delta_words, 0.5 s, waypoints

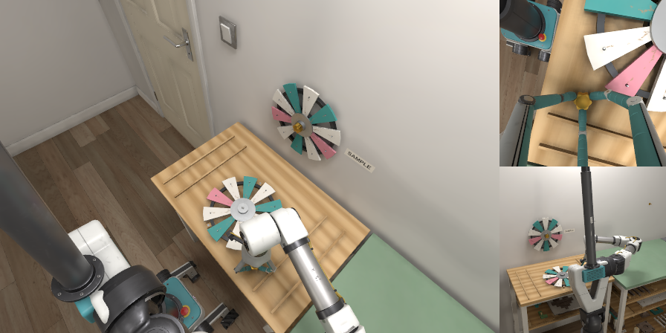R 21 854 194, -1 100 0, 86 0 52, 29, tips 0 -21 199, 18 11 199, -18 10 199. Camera 867, 0 83 56, 100 -1 0

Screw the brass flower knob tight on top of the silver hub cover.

R left 10 up 43 away 49 ccw 14 close 15t500513496i484490494m516491494
